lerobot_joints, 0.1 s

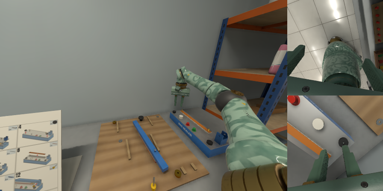R joints 140 77 -107 58 -140 132 -4, 469 -667 133, 0 0 -100, 91 42 1, 28. L joints 61 96 -33 144 142 -115 118, 330 350 63, -7 -1 -100, 49 -87 -3, 110. Torso joints 152. Base. Head -46 20. Camera 222 -67 422, 65 -67 -35, -72 -70 0
{"right_j1.pos": 139.8, "right_j2.pos": 77.5, "right_j3.pos": -107.3, "right_j4.pos": 57.6, "right_j5.pos": -139.6, "right_j6.pos": 132.0, "right_j7.pos": -4.3, "right_grip.pos": 25, "left_j1.pos": 60.6, "left_j2.pos": 96.4, "left_j3.pos": -33.1, "left_j4.pos": 143.9, "left_j5.pos": 141.9, "left_j6.pos": -115.2, "left_j7.pos": 118.1, "left_grip.pos": 100, "t1.pos": 151.5, "forward.pos": 0.0, "left.pos": 0.0, "turn_left.pos": 0.0, "pan.pos": -45.8, "tilt.pos": 20.3}

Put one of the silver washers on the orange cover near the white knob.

{"right_j1.pos": 139.6, "right_j2.pos": 75.9, "right_j3.pos": -107.8, "right_j4.pos": 56.8, "right_j5.pos": -138.2, "right_j6.pos": 131.2, "right_j7.pos": 6.5, "right_grip.pos": 28, "left_j1.pos": 60.9, "left_j2.pos": 96.7, "left_j3.pos": -32.8, "left_j4.pos": 144.0, "left_j5.pos": 142.4, "left_j6.pos": -115.2, "left_j7.pos": 118.1, "left_grip.pos": 100, "t1.pos": 150.1, "forward.pos": 0.0, "left.pos": 0.0, "turn_left.pos": 0.0, "pan.pos": -45.8, "tilt.pos": 20.3}
